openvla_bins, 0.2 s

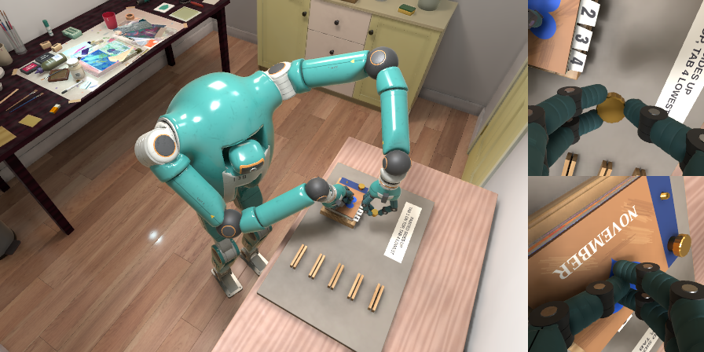R 289 88 1262, 54 20 82, 63 -74 -24, 0, tips 0 2 143, 12 6 147, -12 5 147. L 367 114 1155, 0 64 77, 96 22 -19, 13, tips 0 14 144, 12 -15 146, -12 -17 146. Base. Camera 1100, 0 -64 -77

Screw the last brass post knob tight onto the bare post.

128 128 128 128 128 128 0 128 128 128 128 128 128 128 128 128 134 97 154 127 88 80 0 128 128 128 128 128 128 128 128 128 128 128 128
